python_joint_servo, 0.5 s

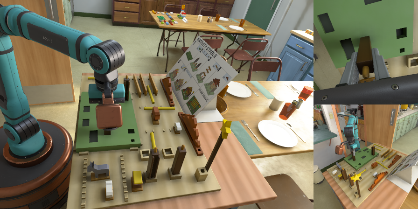R joints 26 1 90 0 89 49, 605 -264 1044, 0 0 -100, 97 26 0, 23. Base. Camera 735 -804 1530, 5 80 -60, 99 4 14
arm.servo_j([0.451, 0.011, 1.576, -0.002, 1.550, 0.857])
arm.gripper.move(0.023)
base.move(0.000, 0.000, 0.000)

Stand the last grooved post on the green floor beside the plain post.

arm.servo_j([0.450, 0.014, 1.552, -0.002, 1.573, 0.857])
arm.gripper.move(0.044)
